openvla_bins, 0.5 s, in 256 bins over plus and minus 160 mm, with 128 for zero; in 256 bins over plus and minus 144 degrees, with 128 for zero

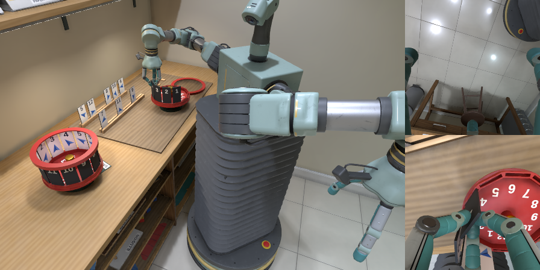R -250 -262 1310, -7 80 60, 89 -23 40, 0, tips 0 -11 146, 5 4 145, -5 4 146. L 315 163 495, -3 79 61, -43 -56 71, 142, tips 0 82 147, 71 -41 147, -71 -41 147. Base. Camera 759, 3 -79 -61

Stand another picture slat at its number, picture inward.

128 129 127 128 128 128 11 128 128 128 128 128 128 128 128 128 128 128 128 128 128 128 255 128 128 128 128 128 128 128 128 128 128 128 128
